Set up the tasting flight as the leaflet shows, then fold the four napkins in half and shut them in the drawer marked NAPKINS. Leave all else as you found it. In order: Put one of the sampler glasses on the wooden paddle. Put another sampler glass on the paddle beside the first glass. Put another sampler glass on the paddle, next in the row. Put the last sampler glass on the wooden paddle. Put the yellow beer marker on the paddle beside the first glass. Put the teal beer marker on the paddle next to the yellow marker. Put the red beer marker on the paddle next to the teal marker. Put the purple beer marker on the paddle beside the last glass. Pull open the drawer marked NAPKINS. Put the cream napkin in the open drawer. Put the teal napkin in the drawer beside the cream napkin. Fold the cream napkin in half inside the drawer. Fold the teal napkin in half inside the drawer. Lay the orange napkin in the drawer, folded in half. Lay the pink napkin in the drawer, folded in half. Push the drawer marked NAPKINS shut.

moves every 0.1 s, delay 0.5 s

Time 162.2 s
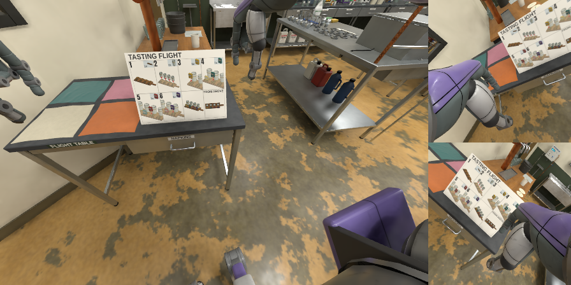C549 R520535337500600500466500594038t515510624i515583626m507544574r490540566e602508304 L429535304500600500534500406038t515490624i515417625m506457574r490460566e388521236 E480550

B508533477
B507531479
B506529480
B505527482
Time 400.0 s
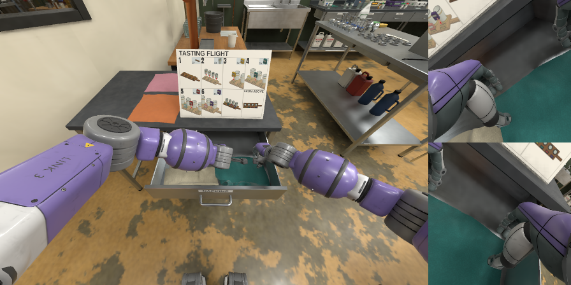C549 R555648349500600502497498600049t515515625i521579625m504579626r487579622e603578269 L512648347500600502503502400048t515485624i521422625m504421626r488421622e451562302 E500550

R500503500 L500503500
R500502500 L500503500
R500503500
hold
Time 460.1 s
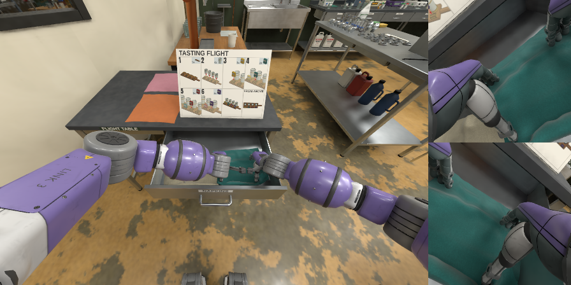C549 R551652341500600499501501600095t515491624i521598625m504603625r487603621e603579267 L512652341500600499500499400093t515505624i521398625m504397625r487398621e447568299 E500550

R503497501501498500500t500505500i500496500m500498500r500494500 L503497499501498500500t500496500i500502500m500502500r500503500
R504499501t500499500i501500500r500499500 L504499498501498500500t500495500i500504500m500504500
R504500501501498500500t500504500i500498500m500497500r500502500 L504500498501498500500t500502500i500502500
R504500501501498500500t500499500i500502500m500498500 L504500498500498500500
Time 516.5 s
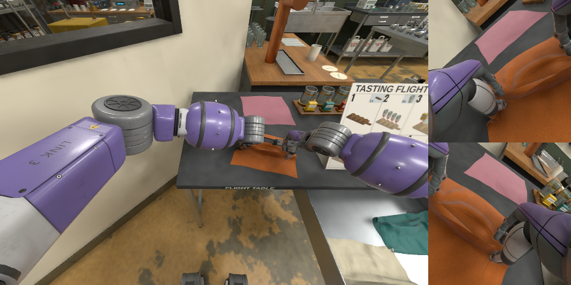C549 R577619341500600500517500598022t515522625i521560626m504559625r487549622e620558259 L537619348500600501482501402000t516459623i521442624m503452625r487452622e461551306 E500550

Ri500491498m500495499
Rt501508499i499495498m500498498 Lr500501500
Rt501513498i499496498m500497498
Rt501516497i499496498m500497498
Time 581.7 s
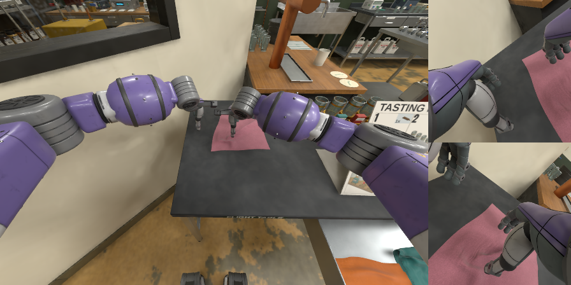C549 R527610369500600501502499600073t515503624i521590625m504590625r487591621e587558296 L491605372500600501497501400072t514496625i521410625m503410625r487409622e430547303 E500550

R537493507500502500500 L531499506
R530495505 L525499506501501500500
R522496503500501500500 L519500504
R511498502 L509500502
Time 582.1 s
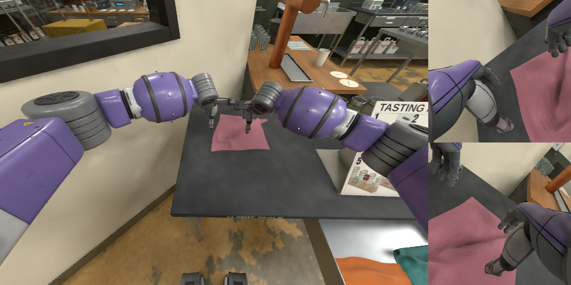C549 R542607371500600501505499600072t515503624i521590625m504590625r487591621e595555292 L504605375500600501495501400072t514496625i521410625m503410625r487409622e443548306 E500550

hold
R500500500 L500500500
hold
R500500499
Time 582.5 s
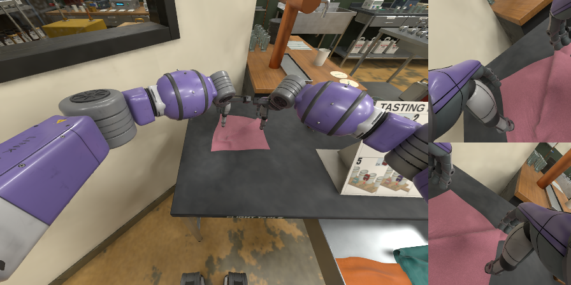C549 R556605374500600501507499600072t515503624i521590625m504590625r487591621e601553288 L516604377500600501493501400072t514496625i521410625m503410625r487409622e454548307 E500550

R499502494
R499504487499500500500
R498507478498500500500
R497508472497500500500
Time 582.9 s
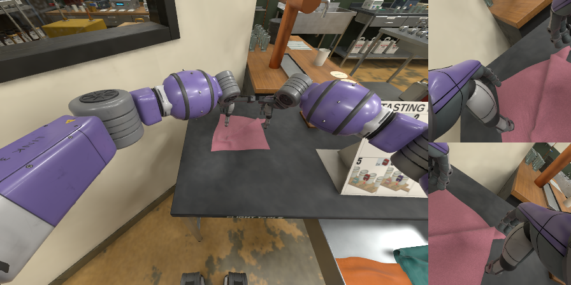C549 R558604374500600501508499600072t515503624i521590625m504590625r487591621e601553288 L517604377500600501492501400072t514496625i521410625m503410625r487409622e455548307 E500550

R497509469497500501500
R497509468497500501500
R497509469497500500500e511499488
R497510470496500500500
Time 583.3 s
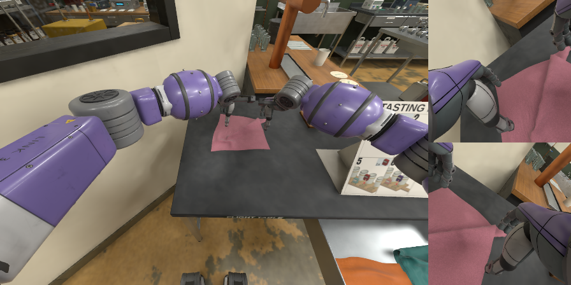C549 R558605370500600500508500600072t515503624i521590625m504590625r487591621e604553286 L518604377500600501492501400072t514496625i521410625m503410625r487409622e455548307 E500550

R498510475
R497511482498500500500 L500501500
R498511490
R497512496
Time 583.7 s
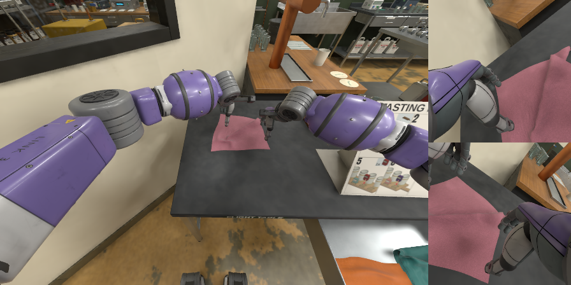C549 R556609359499600497508503600072t515503624i521590625m504590625r487591621e608555281 L517604377500600501492501400072t514496625i521410625m503410625r487409622e455548307 E500550

R498511499
R498509500
R499506500
R500504500
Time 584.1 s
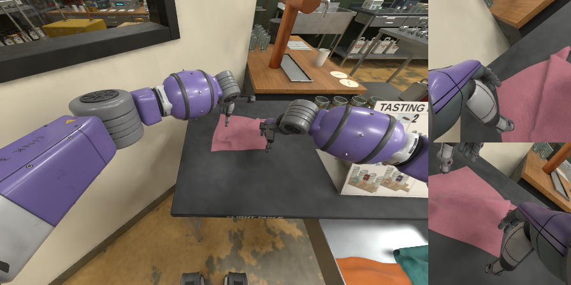C549 R555613348500600494508506599072t515503624i521590625m504590625r487591621e611556277 L517605377500600501492501400072t514496625i521410625m503410625r487409622e455548307 E500550

R500503500
R500502499
R500502497
R500502495m501501500
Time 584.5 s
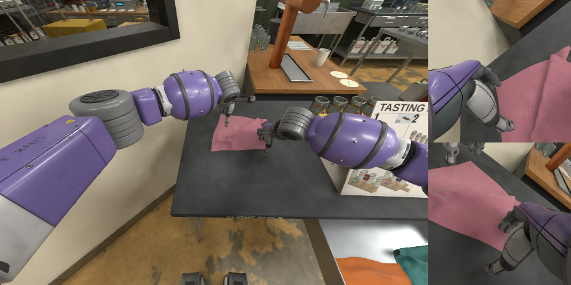C549 R554618347500600493508507599072t515503624i521590625m504590625r487591621e610557277 L517605377500600501492501400072t514496625i521410625m503410625r487409622e455548307 E500550

R499502492
R498502489
R498502487m500496500
R498501487
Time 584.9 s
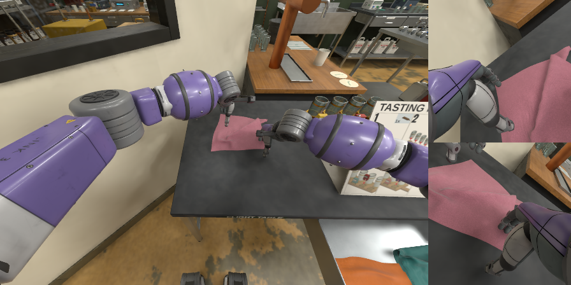C549 R554618347500600494508506599072t515503624i521590625m504590625r487591621e610558277 L517605377500600502492501400072t514496625i521410625m503410625r487409622e455548307 E500550

R499501487m500495500
R499501487m500495500
R498501488
R498501488m500496501
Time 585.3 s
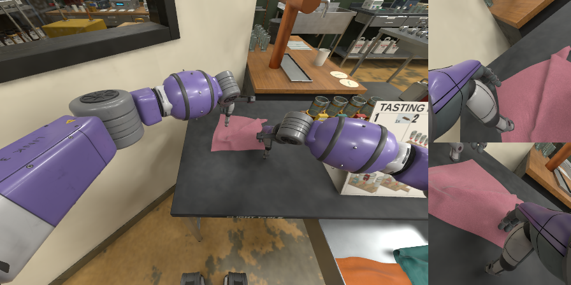C549 R554618344500600494508506600074t515503624i521590625m504594625r487591621e611558275 L517605377500600501492501400072t514496625i521410625m503410625r487409622e455548307 E500550

R499499490
R500497493m500497501
R500494497
R501491500m500501500e502492502
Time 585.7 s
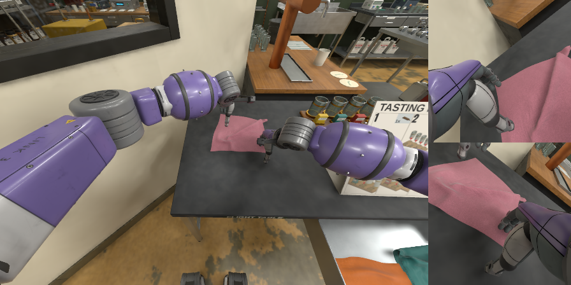C549 R554619339500600494508506599072t515503624i521590625m504591625r487591621e613558273 L517605377500600501492501400072t514496625i521410625m503410625r487409622e455548307 E500550

R501491502m500502499
R500493502m500503499
hold
R500499500m500501500
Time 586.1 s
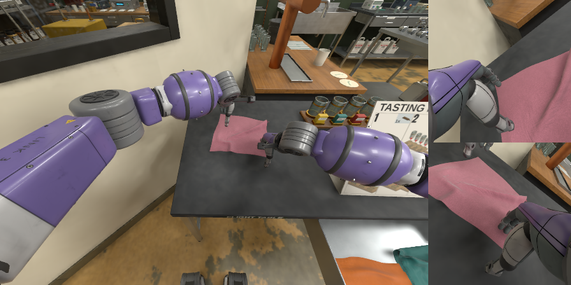C549 R553618335500600493508507599071t515503624i521590625m504588626r487591621e614557271 L517605377500600501492501400072t514496625i521410625m503410625r487409622e455548307 E500550

hold
hold
R499503502500502500500
R498505504500504500500
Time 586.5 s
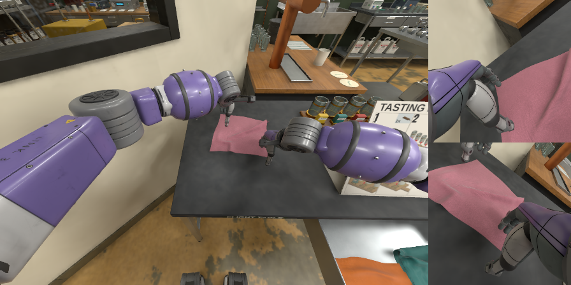C549 R553614336500600493508507599072t515503624i521590625m504590625r487591621e614555272 L517604377500600501492501400072t514496625i521410625m503410625r487409622e455548307 E500550

R498507504500504500500
R498507504500504500500
R499506503500503500500
R499504502
R500503500
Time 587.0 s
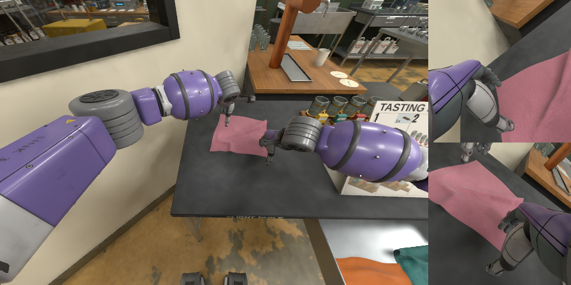C549 R553615336499600493510507599072t515503624i521590625m504590625r487591621e613556273 L517604377500600502492501400072t514496625i521410625m503410625r487409622e455548307 E500550

R500503499
R500502498
R499502496
R498502493
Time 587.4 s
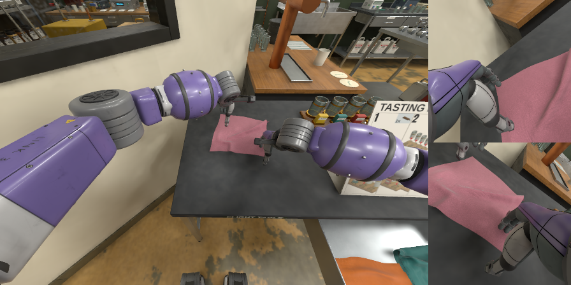C549 R552617338499600493514507599072t515503624i521590625m504590625r487591621e612558274 L517604377500600501492501400072t514496625i521410625m503410625r487409622e455548307 E500550

R497501490
R497501488m500496501
R497501488
R498502489m500495501
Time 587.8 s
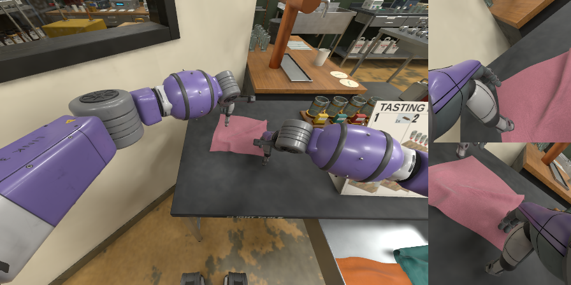C549 R552618337499600494515506599073t515503624i521590625m504591625r487591621e612558274 L517604377500600502492501400072t514496625i521410625m503410625r487409622e455548307 E500550

R498501489
R498500491m500494500
R499497494m500494500
R500493498 L500500499500501500500
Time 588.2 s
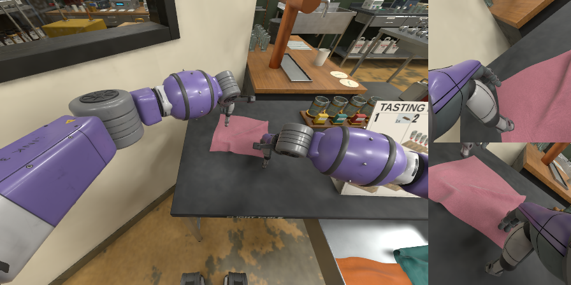C549 R551618334499600494515506599073t515503624i521590625m504593625r487591621e613558273 L517605377500600501492501400072t514496625i521410625m503410625r487409622e455548307 E500550

R500490502m500500499 L499500497500502500500
R501489509500501500500m500503500 L498501494500503500500
R502490517501501500500m500503500 L497501492500503500500
R503489526502502500500 L497501492499504500500
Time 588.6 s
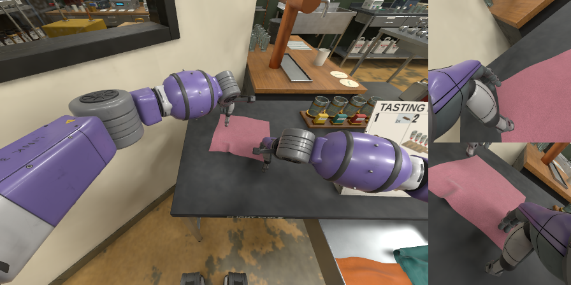C549 R550618330499600494515506599072t515503624i521590625m504589626r487591621e613559271 L517605377500600501492501400072t514496625i521410625m503410625r487409622e455548307 E500550

R504489531502502500500e493495513 L497502492499504500500
R504490533503503499500e491495514 L497502492500504499500
R504490533503502499500 L497502491500504500500
R504489533503502500500 L497501492500504500500
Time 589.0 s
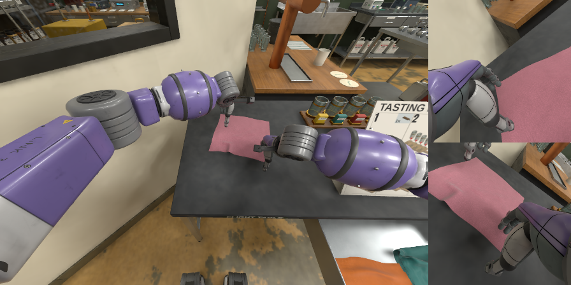C549 R551614332499600494515506599071t515503624i521590625m504589625r487591621e613557273 L517605376500600502489502401072t514496625i521410625m503410625r487409622e452548307 E500550

R505490532503502500500 L498502491499504500500
R503492526503502499500 L498501494500503500500
R502494519502502499500 L498500496500502500500
R501497510 L499500497
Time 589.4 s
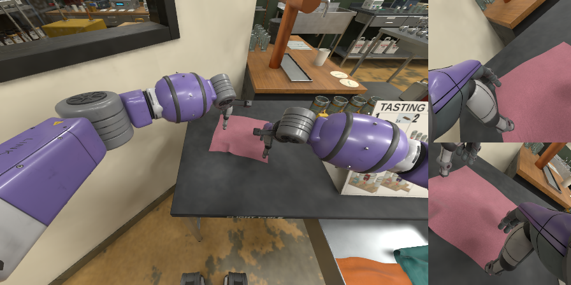C549 R552610344500600497519503598072t515503624i521590625m504590625r487591621e610556278 L516605372500600501484502401072t514496625i521410625m503410625r487409622e447549306 E500550

hold
hold
hold
R501507505 L501507505
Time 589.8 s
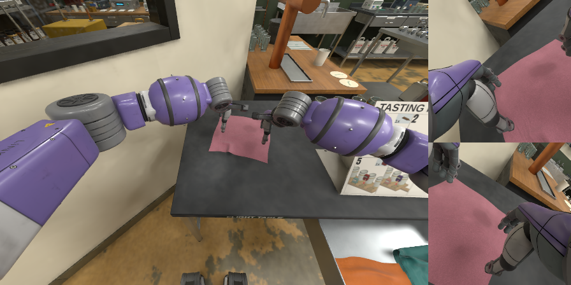C549 R554607356500600500521500598072t515503624i521590625m504590625r487591621e606555282 L515606370500600501479501402072t514496625i521410625m503410625r487409622e445549306 E500550

R502513511 L502514510500501500500e509503501
R503519515500501500500 L503520514
R503521515e491506506 L504520514500501500500
R502519510500501500500e493505504 L502518508
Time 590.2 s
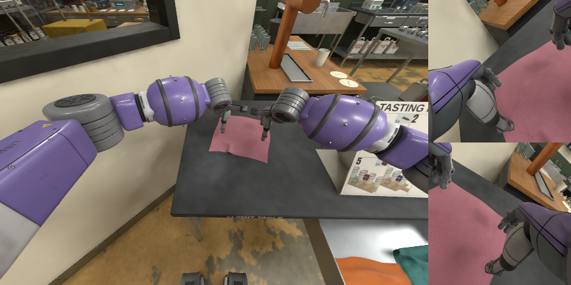C549 R554606358500600501522499598072t515503624i521590625m504590625r487591621e605555283 L515606369500600501478501402072t514496625i521410625m503410625r487409622e444549306 E500550

R501514504e496504501 L501514503
R500512500 L500512501
R500509500 L500510500
R500507500 L499508500
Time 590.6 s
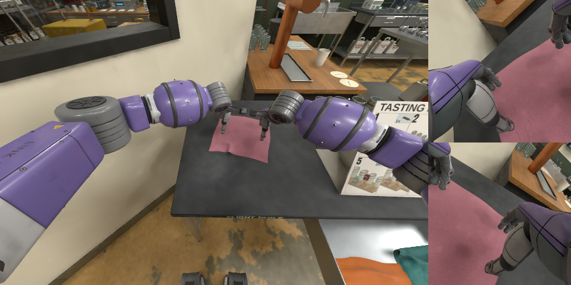C549 R555612363500600501523499597072t515503624i521590625m504590625r487591621e603557284 L516612373500600501477501403072t514496625i521410625m503410625r487409622e448550306 E500550

R500505500 L500505500
R500503500
R500502500 L500502500
Lm501500500
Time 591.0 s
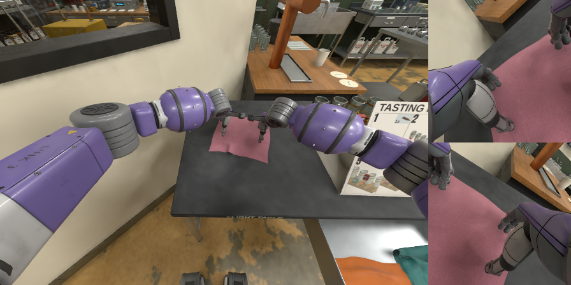C549 R555618365500600501523499597072t515503624i521590625m504590625r487591621e601560285 L516618375500600501477501403072t514496625i521410625m503410625r487409622e451554305 E500550

Lt501500500
hold
Rm500501500
Rt500504500i500496500m500497500r500496500 Lt500498500i500504500m500503500r500502500
